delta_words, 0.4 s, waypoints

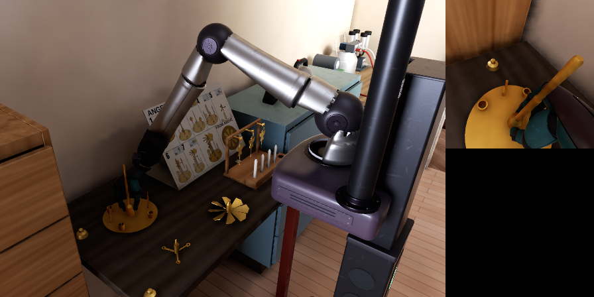R -282 708 887, 12 94 -33, -98 17 12, 9, tips 13 30 124, 16 63 125, 7 44 64, -10 41 57, -21 40 52. Base. Camera 740, 1 49 87, 100 -2 0

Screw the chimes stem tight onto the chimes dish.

R right 2 down 1 near 1 cw 11 close 9t506518494i502483494m500500499r499501499l500500500 B500500500
